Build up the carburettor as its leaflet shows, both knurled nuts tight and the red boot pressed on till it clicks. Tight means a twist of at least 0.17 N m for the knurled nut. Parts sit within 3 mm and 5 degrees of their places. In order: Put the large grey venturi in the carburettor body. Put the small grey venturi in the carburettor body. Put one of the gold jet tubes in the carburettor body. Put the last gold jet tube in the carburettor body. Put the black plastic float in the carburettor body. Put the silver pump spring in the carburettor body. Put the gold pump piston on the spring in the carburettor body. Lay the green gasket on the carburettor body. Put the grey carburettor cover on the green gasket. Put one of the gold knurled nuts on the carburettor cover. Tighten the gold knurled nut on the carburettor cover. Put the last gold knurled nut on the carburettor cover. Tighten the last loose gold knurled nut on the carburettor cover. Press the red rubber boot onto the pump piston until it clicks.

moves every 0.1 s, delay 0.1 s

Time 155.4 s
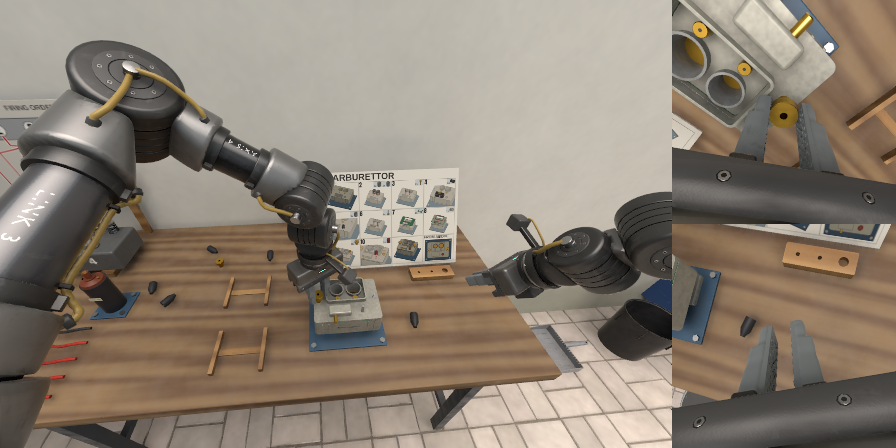C539 R576610342472582550587500549014e646536276 L491626341500600500418500443024e441519333

hold
L499499500500499500514
L499499500500499500506
hold
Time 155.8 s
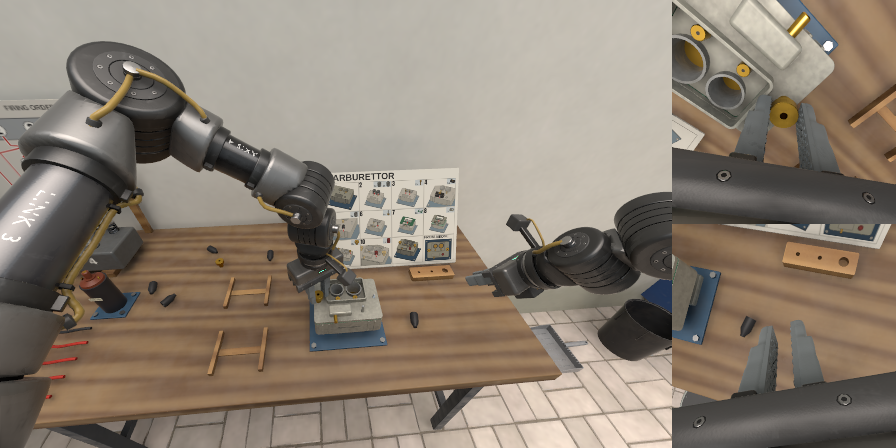C539 R576610342472582550587500549014e646536276 L491626341500600500417500444028e441519333

L499500500
hold
hold
L500500500500488500500
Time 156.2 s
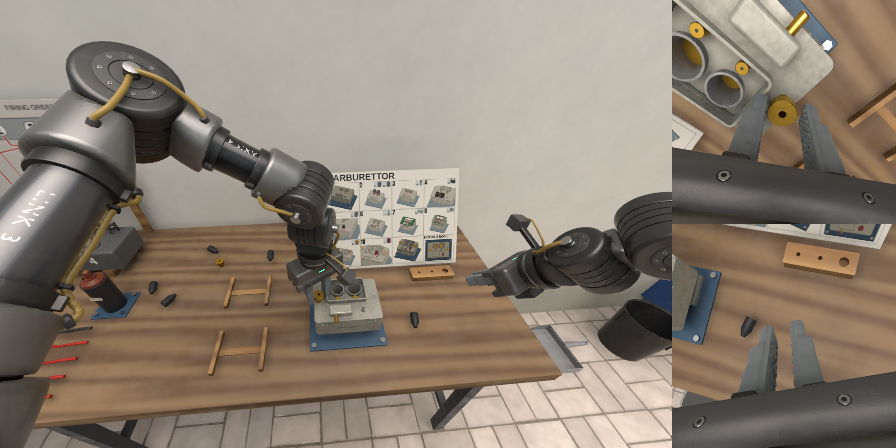C539 R576610342472582550587500549014e646536276 L490626342500600500418500443030e441519333

L500500499500466500500
L500500499500448500500
L500500500500442500500
L499500501500441500500
